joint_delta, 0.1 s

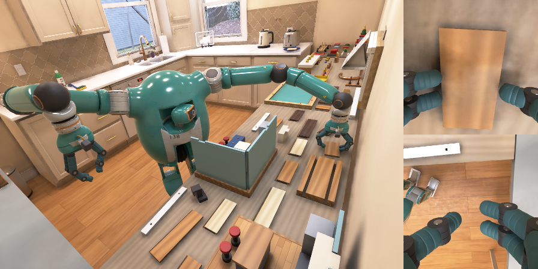R joints 119 93 -92 104 -66 96 -84, 404 -358 276, 1 1 -100, 49 -87 0, 18, tips 0 -18 146, 12 17 147, -12 17 146. L joints 71 80 -81 56 -74 72 -154, 474 600 12, 0 1 -100, -80 -60 0, 54, tips 0 36 133, 12 -35 134, -12 -35 134. Torso joints 479. Base. Camera 987 -213 639, -81 29 -51, 41 90 -13

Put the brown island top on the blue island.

R500500500500500500500501t500500500i500500500m500500500 L496498500499500495500501t500500500i500500500m500500500 B500500500
